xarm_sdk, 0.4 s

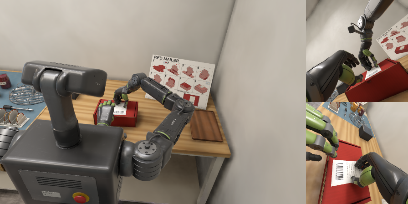R 562 -34 909, 1 2 -100, 43 90 2, 33, tips 15 23 124, 21 71 125, 5 72 125, -13 73 122, -27 75 109. L 452 -11 944, 86 4 -50, -50 -1 -86, 35, tips 15 -22 124, 21 -72 126, 4 -71 125, -12 -72 121, -28 -75 109. Base. Camera -355 -233 1587, 82 1 -57, 7 -100 7
right.set_servo_cartesian([561.7, -34.3, 909.2, 178.8, 0.0, 154.6])
right.set_gripper_position(296)
right.move_thumb(14.8, 23.2, 124.3)
right.move_index(20.8, 71.5, 125.3)
right.move_middle(4.5, 71.7, 125.3)
right.move_ring(-12.8, 72.8, 121.5)
right.move_little(-27.4, 74.7, 109.2)
left.set_servo_cartesian([451.7, -11.1, 943.8, -120.2, 0.4, -87.8])
left.set_gripper_position(306)
left.move_thumb(15.0, -22.2, 124.1)
left.move_index(20.8, -72.0, 125.6)
left.move_middle(3.5, -71.5, 125.0)
left.move_ring(-12.5, -72.4, 121.3)
left.move_little(-27.8, -74.6, 108.8)
base.move(0.0, 0.0, 0.0)

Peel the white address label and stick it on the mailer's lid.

right.set_servo_cartesian([555.3, -34.4, 913.9, 179.3, -0.4, 154.6])
right.set_gripper_position(356)
right.move_thumb(16.7, 19.3, 124.3)
right.move_index(20.8, 71.3, 125.2)
right.move_middle(3.5, 77.7, 126.3)
right.move_little(-27.4, 73.9, 109.1)
left.set_servo_cartesian([440.0, 73.2, 962.3, -122.9, 0.5, -87.4])
left.set_gripper_position(431)
left.move_thumb(15.0, -14.2, 124.1)
left.move_index(20.8, -79.1, 125.6)
left.move_middle(3.5, -79.5, 125.0)
left.move_ring(-12.5, -79.4, 121.3)
left.move_little(-27.8, -81.7, 108.8)
base.move(-0.1, 0.0, 0.0)
